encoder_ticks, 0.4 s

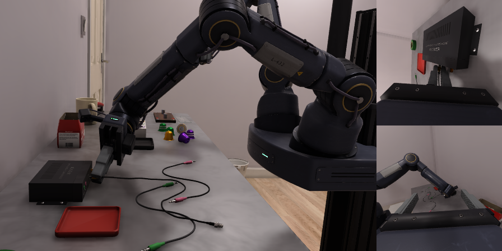R joints 26 8 6 129 78 70 38, 397 -121 1074, 40 91 -7, 91 -40 1, 110. L joints 2 67 19 78 80 -86 55, 608 268 823, 26 79 -55, 0 -57 -82, 7. Torso joints 468. Camera 538 958 1058, -15 -97 -18, -99 14 6
2342,2137,2115,3511,2930,2841,2479,110,2075,2806,2265,2935,2962,1065,2673,7,468

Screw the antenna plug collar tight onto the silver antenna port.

2341,2138,2115,3511,2931,2840,2479,110,2077,2806,2266,2935,2962,1065,2671,22,468
